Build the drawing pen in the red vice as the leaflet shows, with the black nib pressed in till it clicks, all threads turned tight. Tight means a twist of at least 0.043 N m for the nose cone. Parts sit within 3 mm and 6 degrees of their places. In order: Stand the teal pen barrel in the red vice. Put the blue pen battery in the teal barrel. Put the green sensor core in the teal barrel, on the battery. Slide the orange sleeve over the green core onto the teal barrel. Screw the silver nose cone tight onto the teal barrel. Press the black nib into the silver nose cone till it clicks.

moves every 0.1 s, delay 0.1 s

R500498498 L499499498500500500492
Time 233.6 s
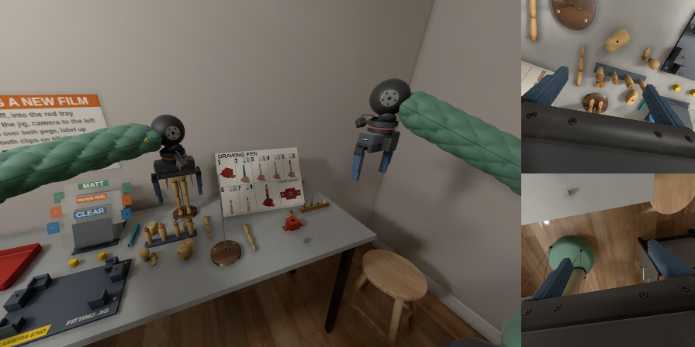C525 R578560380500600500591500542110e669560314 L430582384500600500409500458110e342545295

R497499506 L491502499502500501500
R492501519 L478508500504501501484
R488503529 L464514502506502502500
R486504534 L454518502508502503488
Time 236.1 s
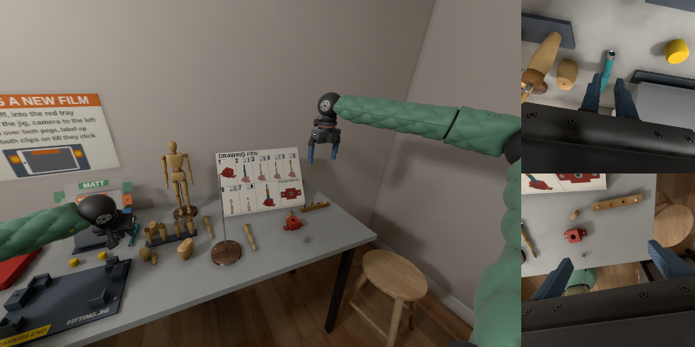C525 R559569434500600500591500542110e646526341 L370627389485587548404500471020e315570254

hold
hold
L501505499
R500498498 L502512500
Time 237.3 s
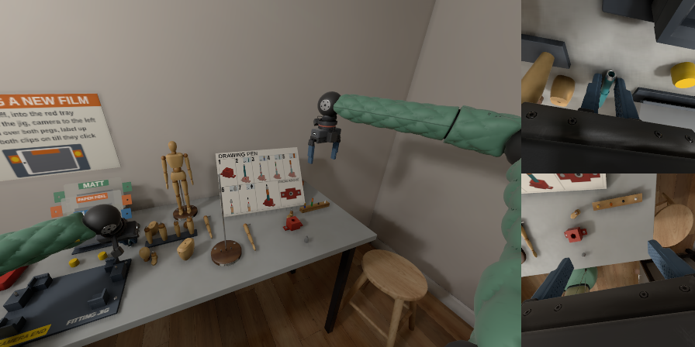C525 R559568433500600500591500542110e646526341 L371636389485587548405500470020e315574254

hold
hold
hold
hold
hold
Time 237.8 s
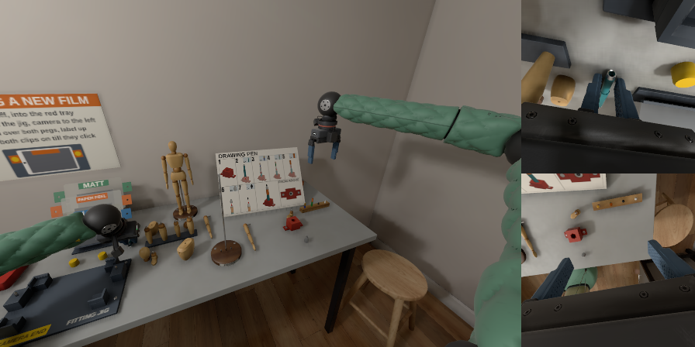C525 R559568433500600500591500542110e646526341 L371636390485586548405500470012e315574254

hold
hold
R499500499500500500489 L500497498
R497510501 L501490494
R495523503500500500473 L503482488
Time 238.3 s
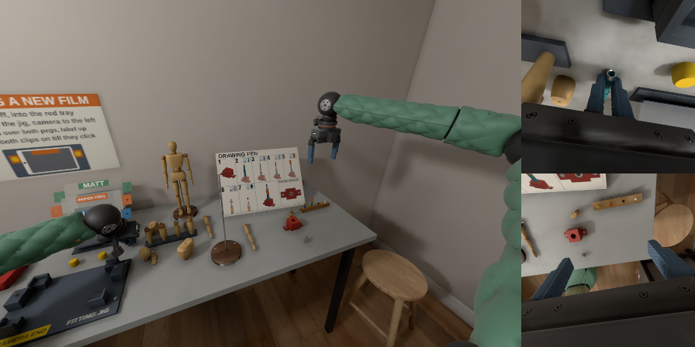C525 R559569434500600500591500542110e646526342 L371635389485587548405500470011e315573254

R493535504 L507477475
R492542505500500500482 L511475462
R492546506 L513473455
R492545507501500500483e484497515 L514474454e492488478
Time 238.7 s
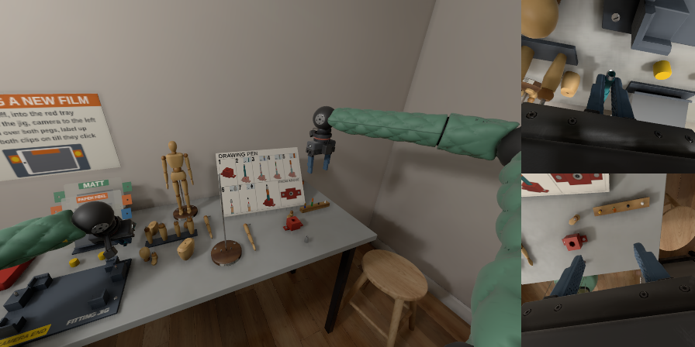C525 R555588437500600500591500542065e643528345 L376624375485586548405500470011e311569245

R491546507e482495516 L518475454499499499500e494487483
R491545506500500500484e479491517 L523478458497496498500
R492546507e477493519 L527484467495491496500
R491543507501500500490e474489519 L530490475493487495500
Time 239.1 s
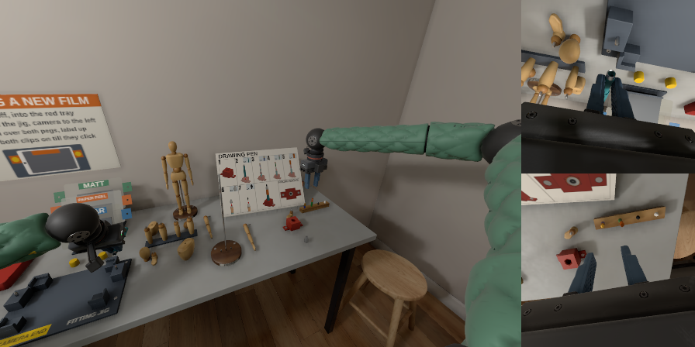C525 R552609441500600500591500542032e637526351 L385615358484588544407502463011e309564240

R493538505e476493518 L534494480492485494500
R495525504 L535495483492484494500
R497512501 L536494483492484494500
L536494483493484494500
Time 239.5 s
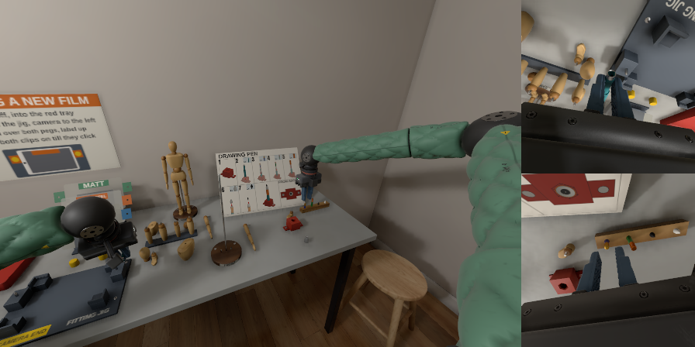C525 R549623443500600500591500542022e632525354 L400613350483594530418504442011e314563251

L535495483493484493500
R500497498 L536495483492484493500
L536496486492484493500
L537496488492484493500
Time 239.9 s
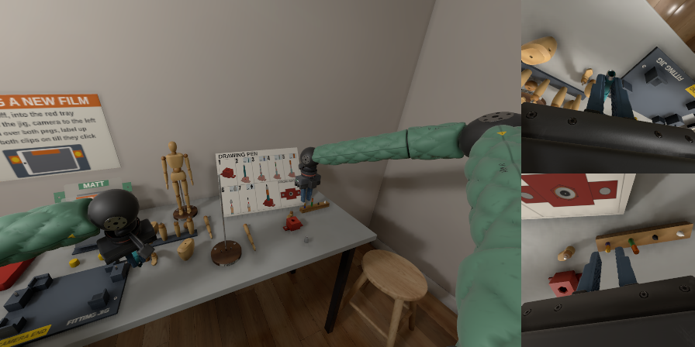C525 R549622442500600500591500542022e631525355 L414611344487598517433504426011e319564264

L536496491493485493500
L537496493494484493500
L537497496495484492500
L538497500496484491500e517510525
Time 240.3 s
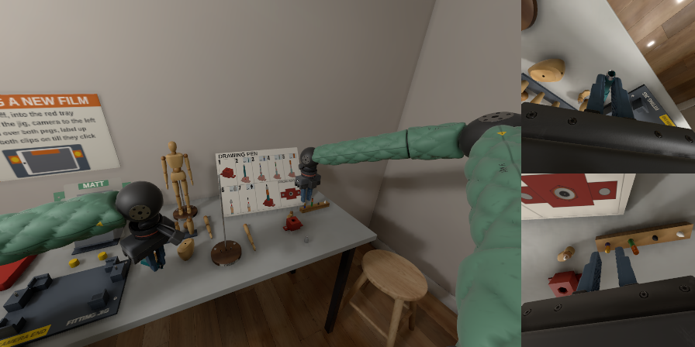C525 R549623442500600500591500542022e631525354 L432610341496600504456501410011e326567275

L538497504497484491500e518508525
L538498507498484490500
L538499509499484490500
L538498510499484490500
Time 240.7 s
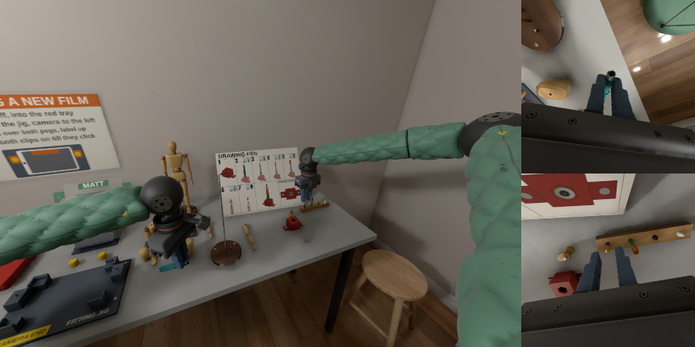C525 R549622442500600500591500542022e631524354 L449610344509600500479502402011e333571285

L538498511498484490500
L537498511498484491500
L538498513500484490500
L538498513501484490500
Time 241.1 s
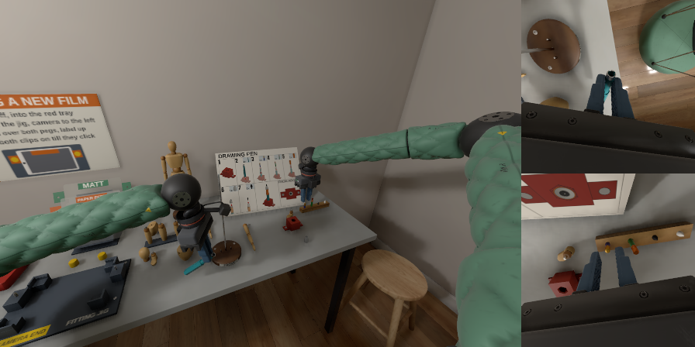C525 R549622442500600500591500542022e631524354 L463609349521598501501501400011e341577294

L537498512502484490500
L537498513503484491500
L538498514504484491500
L537498514504484491500
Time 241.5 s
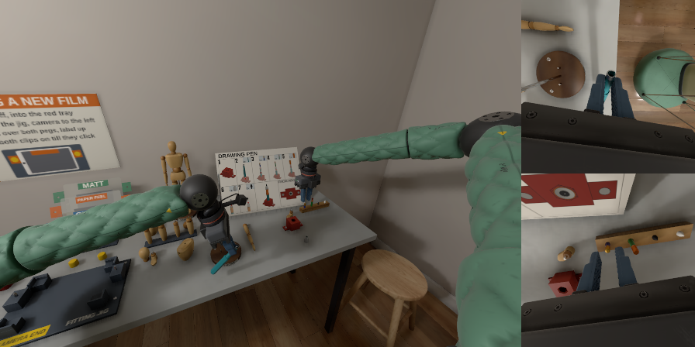C525 R549622442500600500591500542022e631524354 L480609355533594510525502403011e350583300

L536497514504484491500
L536497515504484490500
L533496517504484490500
L532495519505484491500
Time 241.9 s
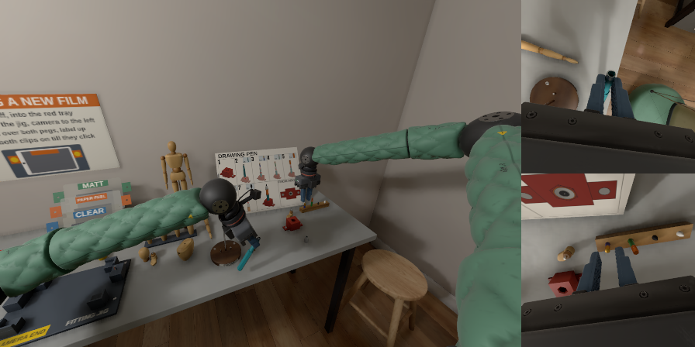C525 R549622442500600500591500542022e631524354 L495609362542588524548502412011e359589306

L530495522506484492500e526511515
L528495524507484493500
L525493527508484494500
L523492529509483494500
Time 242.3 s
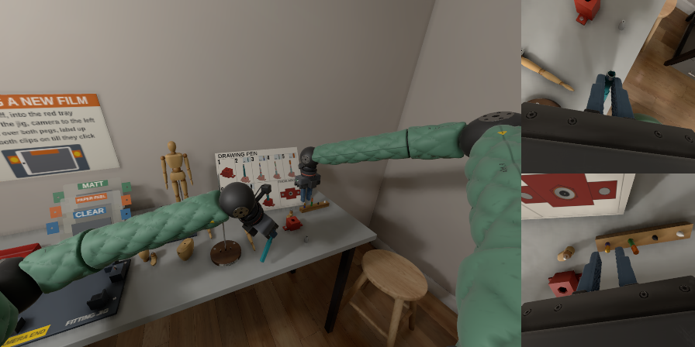C525 R549622442500600500591500542022e631524354 L508607372543580542568502426011e370593313

L520492531509484495500
L518492532509484495500
L515492530508485496500
L511493524507488497500
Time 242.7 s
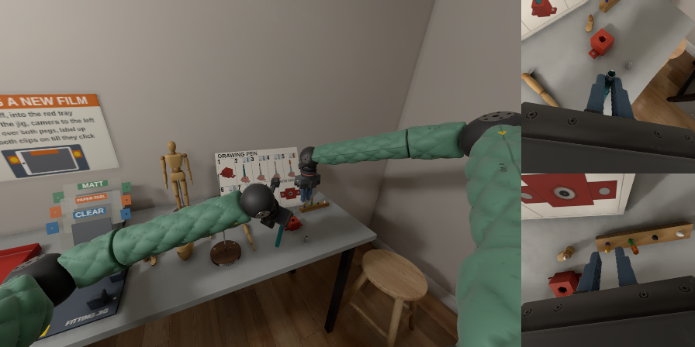C525 R549622442500600500591500542022e631524354 L518604388536569562585504447011e381596318

L506495513504494498500
hold
hold
hold
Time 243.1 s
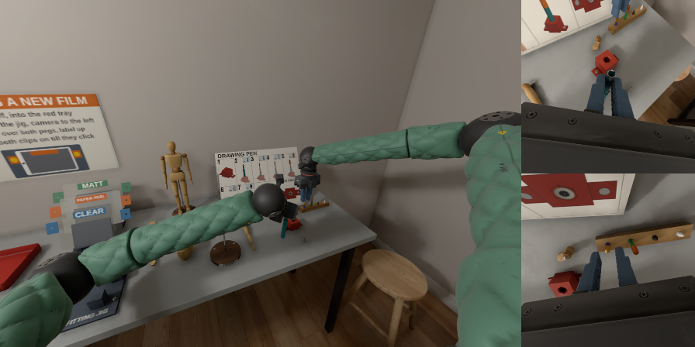C525 R548622442500600500591500542022e630524354 L519603391534567567588504452011e384597319

hold
hold
hold
R500498499
hold
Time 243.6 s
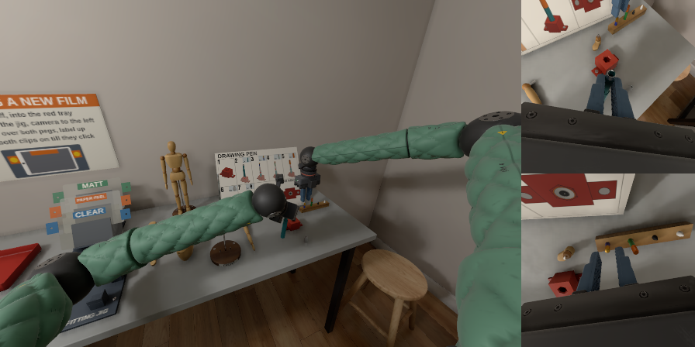C525 R549622442500600500591500542022e631524354 L519603391534567566587504452011e384597319

hold
L505496510503494499500
L511493522506489497500
L516492529508486496500
R500499499 L517491532509485495500e537504512
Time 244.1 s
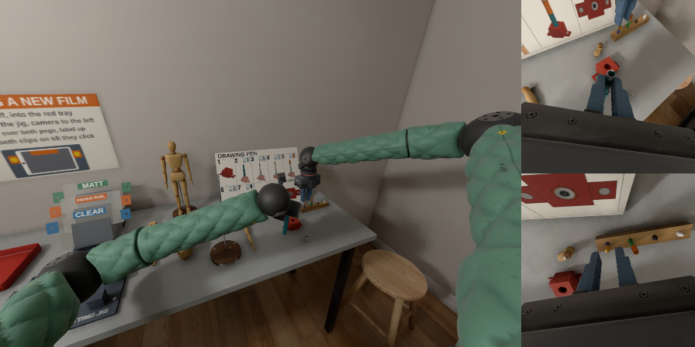C525 R549622442500600500591500542022e631524354 L523602398528562573592504461011e393599322

L516491532509485495500e537503511
L514492530508485495500e533494512
L510499519506489497500e520483511
L505506509504495499500e508479508
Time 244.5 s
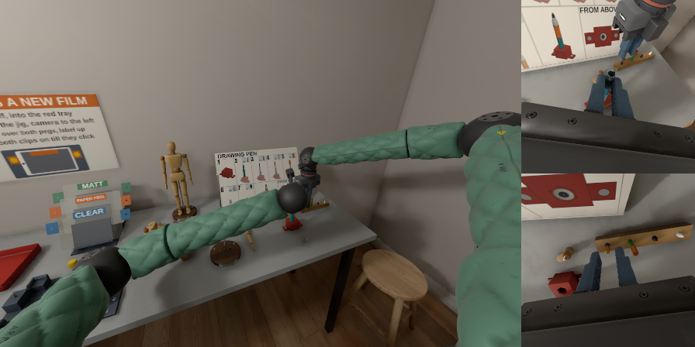C525 R548623442500600500591500542022e630524354 L529599411515552584598500483011e404595327

L501508503e500484504
L499509500e501489503
L499513499e502498501
L500516499e501497501
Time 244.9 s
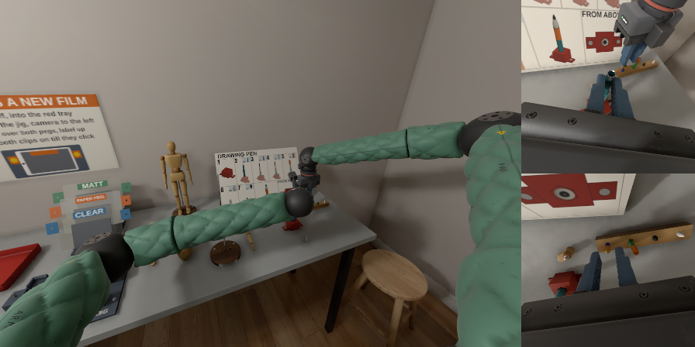C525 R548623442500600500591500542022e630524354 L530605413513550586599501485011e403589328

L500514499e501493502
L500510498500499500500e501492502
L500505498e502498501
Le504501501
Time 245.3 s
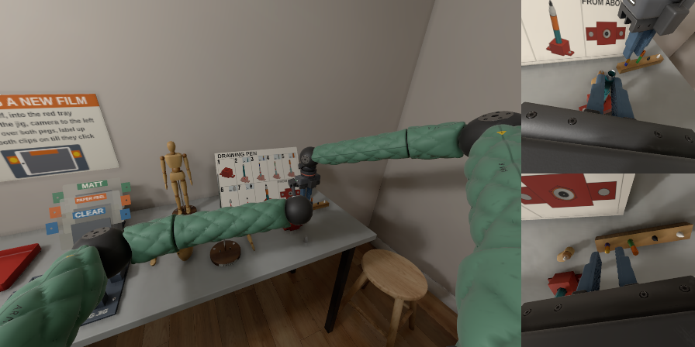C525 R548623442500600500591500542022e630524354 L530610413512549586599501486011e403586329

hold
hold
R499505498e489495507
R499511498e485492509
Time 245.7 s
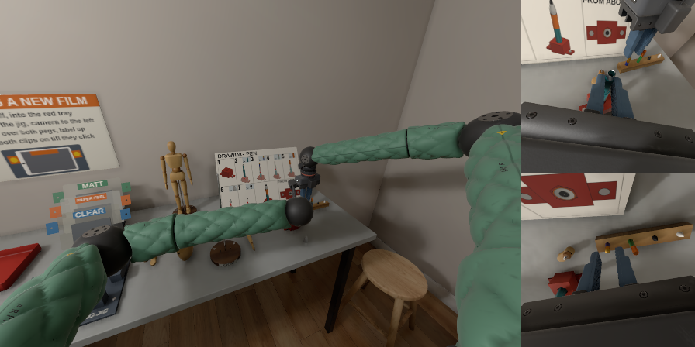C525 R548624442500600500591500542022e629523354 L530610413512549586599501486011e403586329

R499510499e486495509
R500507499
hold
R500500498
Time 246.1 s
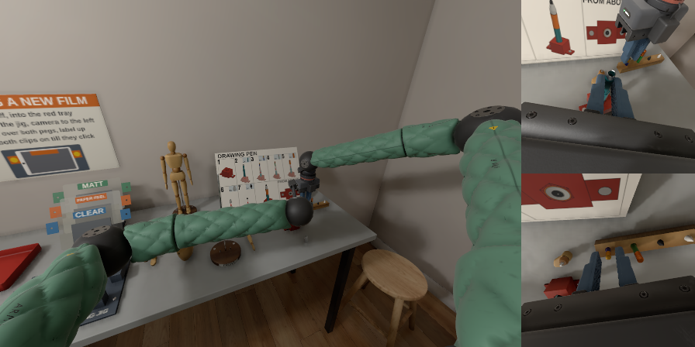C525 R548628442500600500591500542022e627521355 L530610413512549586599501486011e403586329

R500498498500500500478 L500499499499500500521
hold
hold
L499498498
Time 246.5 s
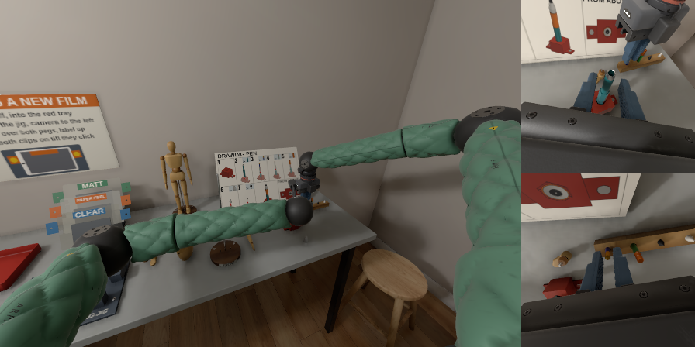C525 R548628442500600500591500542006e627522355 L530610413512550586599500486032e403586329

hold
hold
R500496499 L500497497
R500488499 L499492489
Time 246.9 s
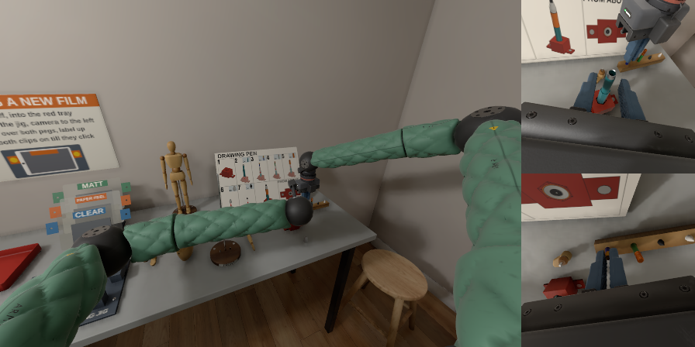C525 R548627442500600500591500542006e627521355 L530610412512550586599500486032e403586329

R499479498 L496488480501501500500
R495469491 L491488474500503500500
R490464484 L485491471498506501504
R486461477 L478493464497509501500e465494489
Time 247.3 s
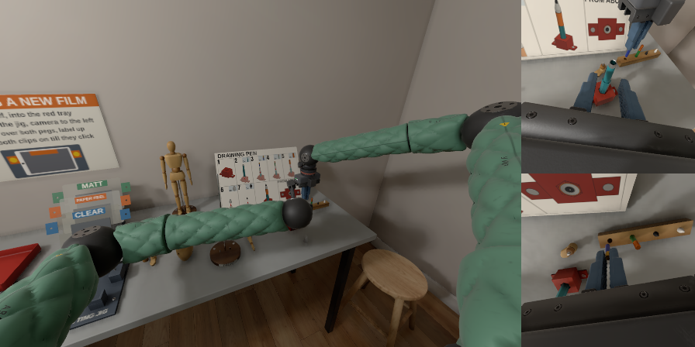C525 R545614438500600501591500542006e629517352 L525606401517551584598501479033e395584327

R483460472 L473494457496512502507
R481460470 L471494454495513502500
R481461469 L471494454495513502503e454492479
R480464467 L470494453496513502500e454488477
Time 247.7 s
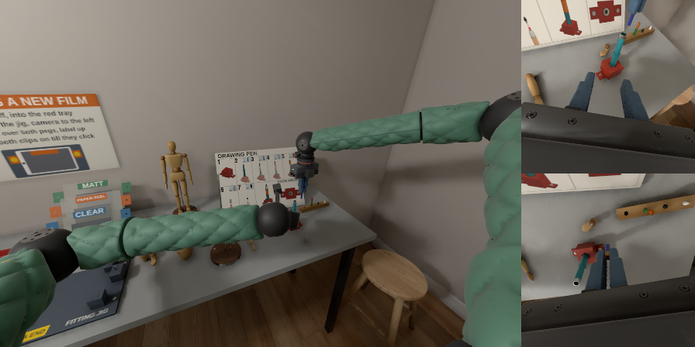C525 R538598425500600501591499542006e633511347 L513604382531557576592502461042e375580319

R479470465 L470494453496513502503e453489474
R481482469 L471495453495513502500e457489473
R485493477 L471495453495513502503e457486471
R492498487 L470495452495513502500e457485468
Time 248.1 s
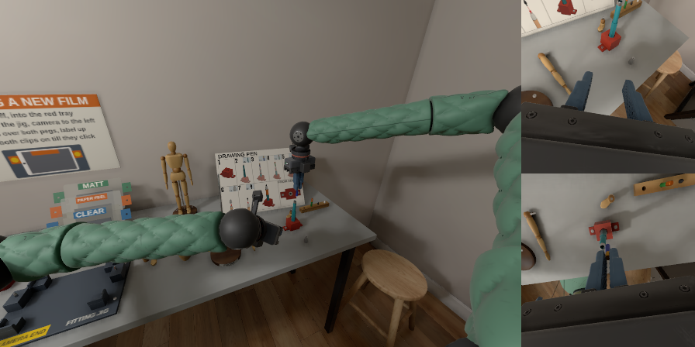C525 R531592414500600500591499542006e633507345 L500602362543562565583502444048e356574307

L471495454495513502500e460484467
R500499498 L476495460496512502500e466485470
L481496469497509501500e474489475
L489497482498505501500
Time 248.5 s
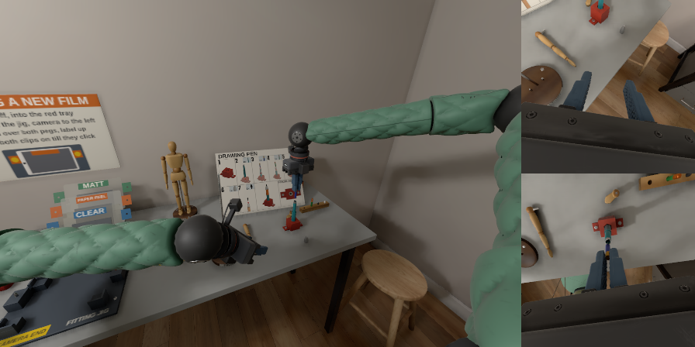C525 R531592414500600500591500542006e634507345 L492600348550566556574500433048e341568295

L496498493499502501503
L500499499
hold
hold
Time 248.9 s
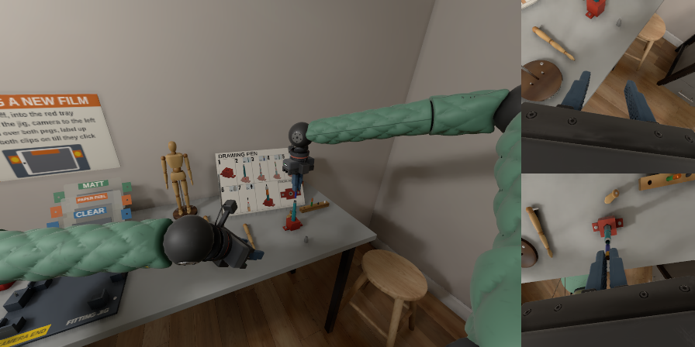C525 R531592414500600500591500542006e633507345 L491600346550567554573500432051e340567293

hold
hold
hold
R500503499
R500509499
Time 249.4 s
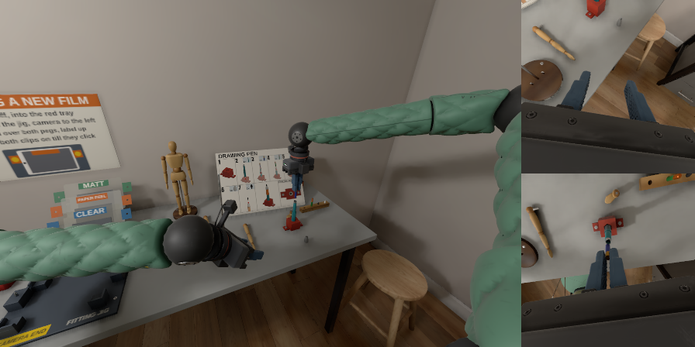C525 R531592414500600500591500542006e633508345 L491600346550567554573500432051e340567294

R500510498
R500509498
R499511498
R499515499
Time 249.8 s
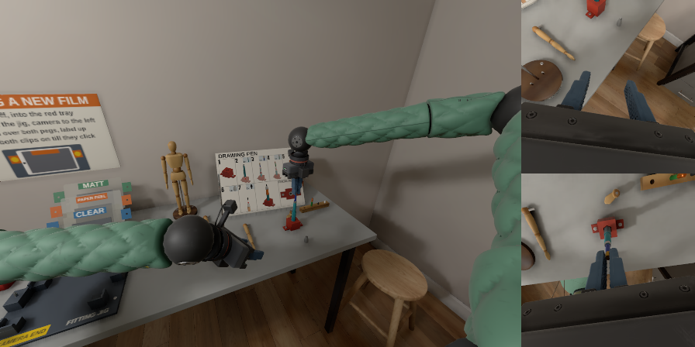C525 R531598414500600500591500542006e633509346 L491600346550567554573500432051e340567294

R500515499
R500512499e496508508
R500505498e496506507
R500501498
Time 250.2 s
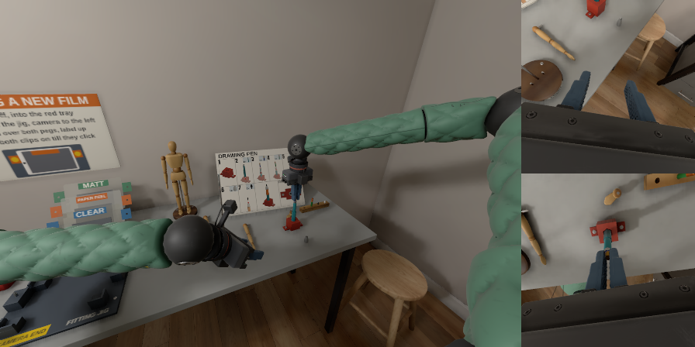C525 R531604414500600500591500542006e633511348 L491600346550567554573500432051e340567293

hold
hold
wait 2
R500498499500500500516
hold
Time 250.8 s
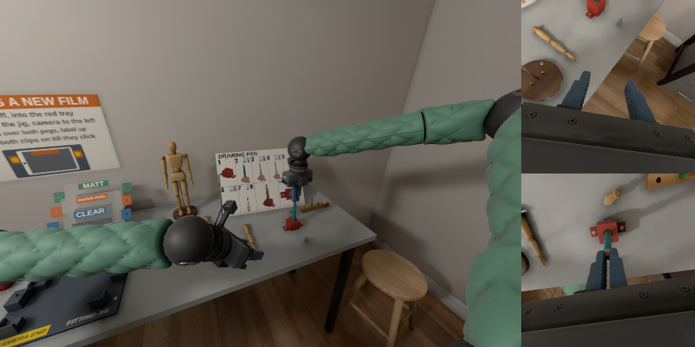C525 R531604414500600500591500542006e633511348 L491600346550567554573500432051e340567293

hold
hold
hold
hold
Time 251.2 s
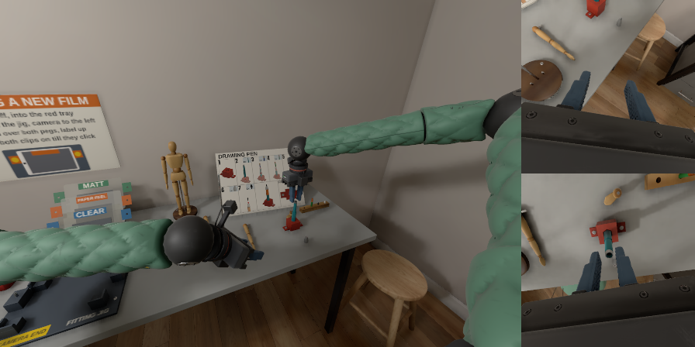C525 R531604414500600500591500542022e633511348 L491600346550567554573500432051e340567293

R500496498
R500494498
R503490503
R510486511
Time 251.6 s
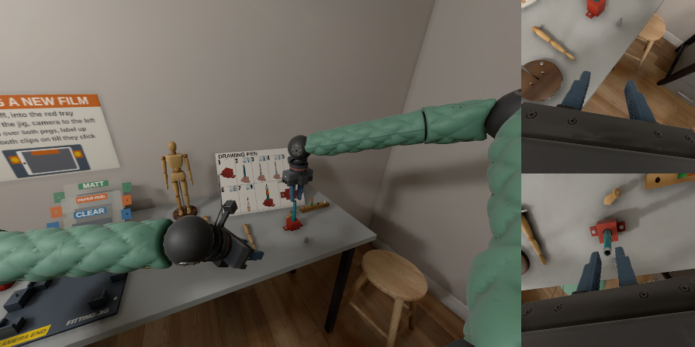C525 R532601415500600500591500542022e633511347 L491600346551567554573500432051e340567293

R519489521
R528497531
R532508537
R531519536
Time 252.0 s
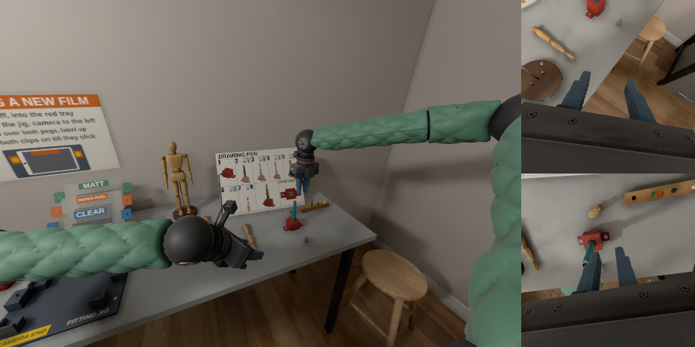C525 R542602427500600500591500542022e635514347 L491600346550567554573500432051e340567294

R529526534
R529529533e492517514
R525526528
R521521523
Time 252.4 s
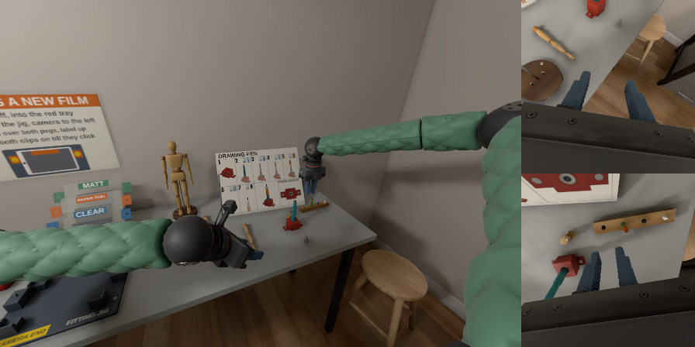C525 R555614442500600499591500542022e634519350 L491600346550567554573500432051e340566293

R514513515
hold
R500499500
hold
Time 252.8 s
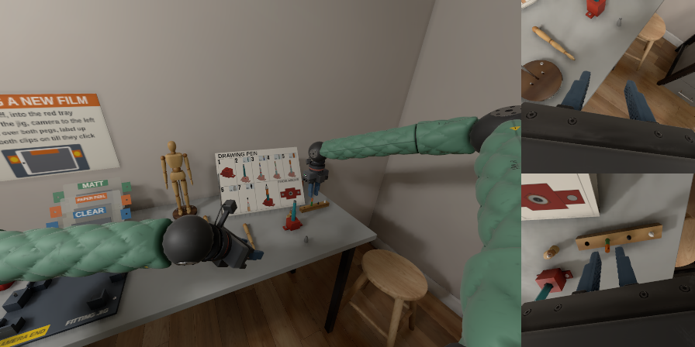C525 R558618446500600500591500542022e633521351 L490600346550567554573500432051e339566293

hold
hold
R500505498
R500511498
R500512498
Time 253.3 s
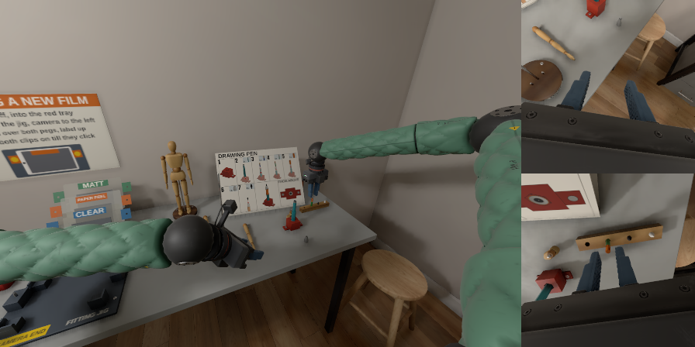C525 R558621446500600500591500542022e633522352 L491600346550567554573500432051e340566293

R500508499
R500503498
R500499498
hold
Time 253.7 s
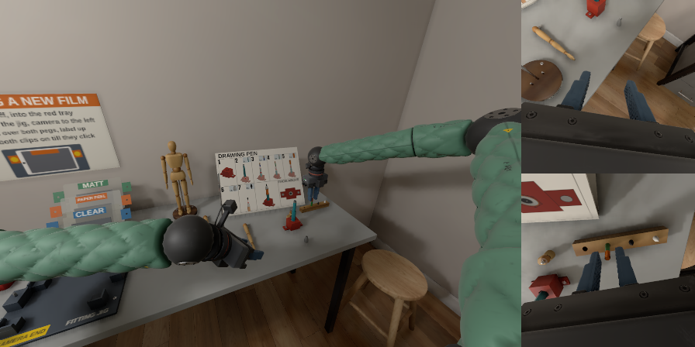C525 R558623446500600500591500542022e632522352 L491600346550567554573500432051e340566293

R500498499500500500478
hold
hold
hold
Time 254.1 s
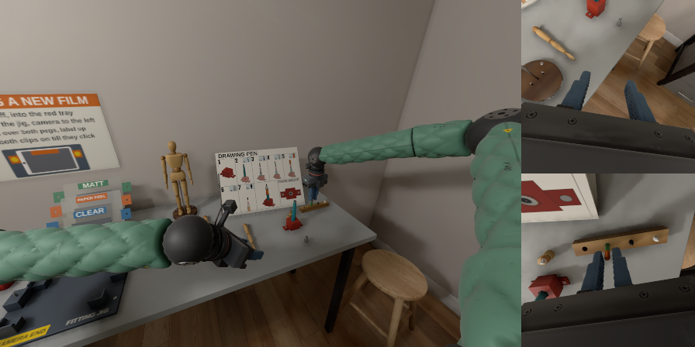C525 R558623446500600500591500542007e632522352 L491600346550567554573500432051e340566293

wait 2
R499496498
R499488498
R499479498
R495473493
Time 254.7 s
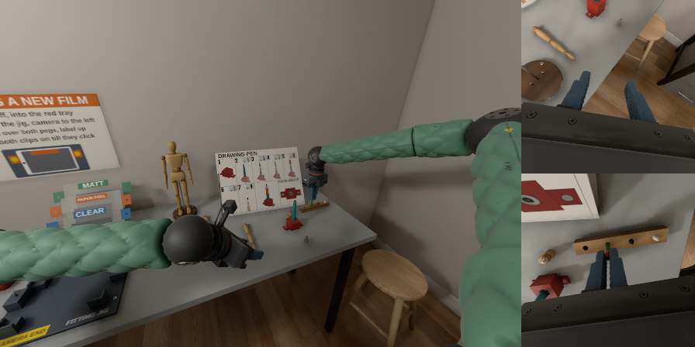C525 R558621446500600500591500542006e633521351 L491600346550567554573500432051e339566293

R490469487
R484466480
R479465474
R476465471
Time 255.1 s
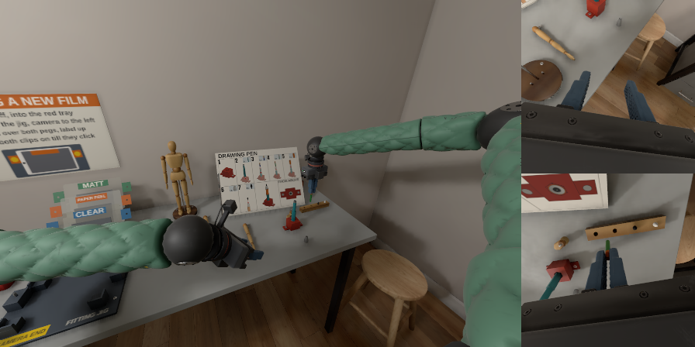C525 R552606438500600500591500542006e635516348 L490600346551567554573500432051e339566293

R476466471e498490498
R475466470
R475468469
R473474467
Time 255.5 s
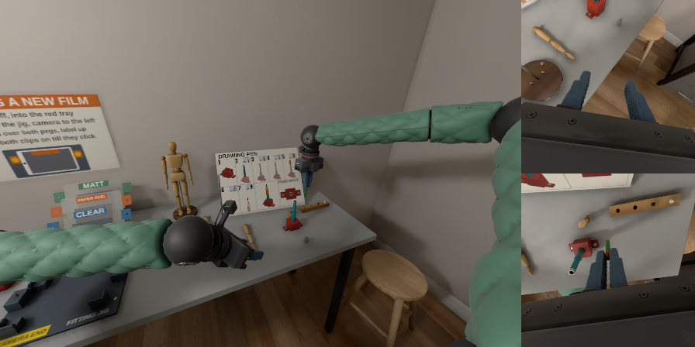C525 R541593426500600500591500542006e636511345 L491600346550567554573500432051e340567293

R473480467
R477489473
R483496479
R491499488
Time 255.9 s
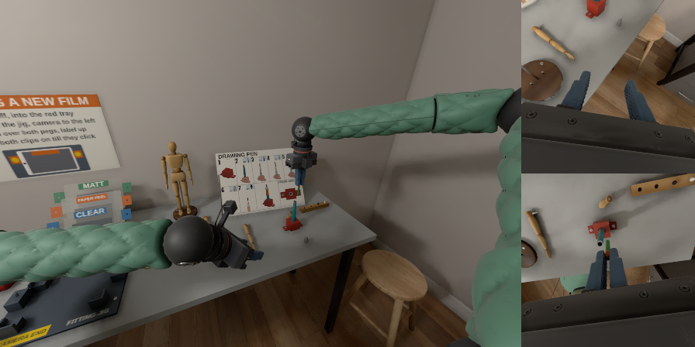C525 R532588415500600500591500542006e634507344 L491600346551567554573500432051e340567294

hold
hold
hold
hold
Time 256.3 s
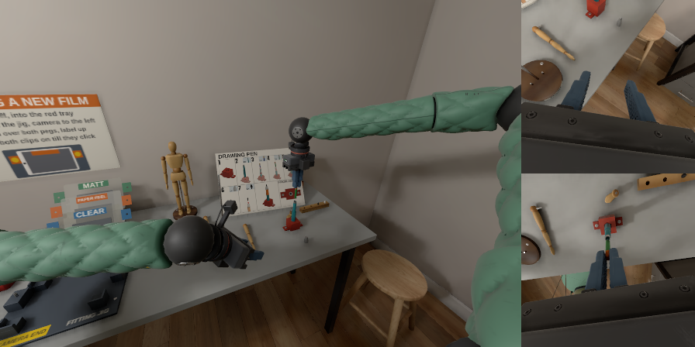C525 R531588414500600500591500542006e634506344 L491600346550567554573500432051e340567294

hold
R499498498
R499498498
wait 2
R499503499
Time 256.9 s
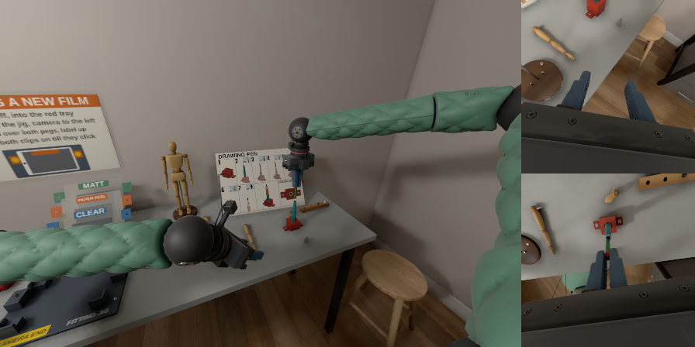C525 R531588414500600500591500542006e634506344 L491600346550567554573500432051e340567293

R500509499
R500510499
R500509499
R499510498
